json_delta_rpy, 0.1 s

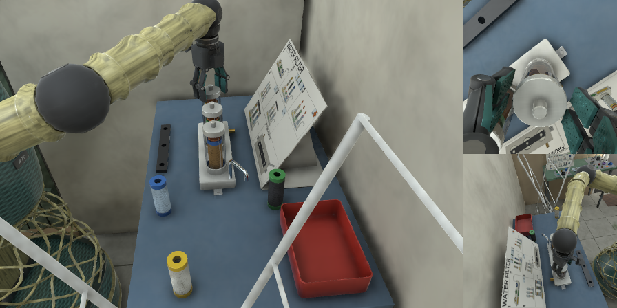R 701 251 181, 0 1 -100, 69 73 0, 70. Camera 870 -714 721, -9 77 -63, 100 9 -3

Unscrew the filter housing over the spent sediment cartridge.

{"arm": {"rotation": {"roll": -0.4, "pitch": 0.2, "yaw": -11.4}}}
